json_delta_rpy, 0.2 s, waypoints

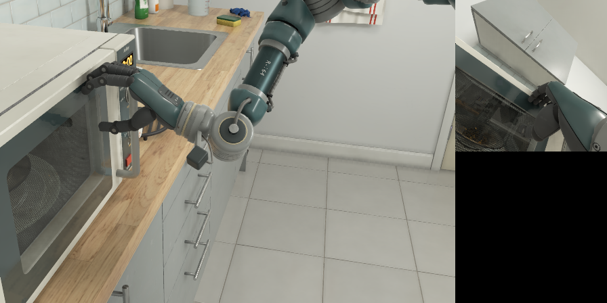R 654 -292 1150, 90 -28 -33, 31 -9 95, 53, tips 15 12 124, 20 78 125, 4 81 125, -13 83 121, -28 84 109. Base. Camera 549 520 1488, -12 -88 -46, -99 11 4

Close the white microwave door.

{"arm": {"position": {"x": -4.5, "y": -0.1, "z": -1.8}, "rotation": {"roll": 0.3, "pitch": 1.0, "yaw": -0.4}, "grip": 0.61, "thumb": {"thumb_x": 0.0, "thumb_y": 1.0, "thumb_z": 0.0}, "index": {"index_x": 0.1, "index_y": 9.9, "index_z": 0.0}, "middle": {"middle_x": -0.9, "middle_y": 2.9, "middle_z": 1.0}, "ring": {"ring_x": 0.0, "ring_y": -2.0, "ring_z": 0.0}, "little": {"little_x": 0.0, "little_y": -1.0, "little_z": 0.0}}}
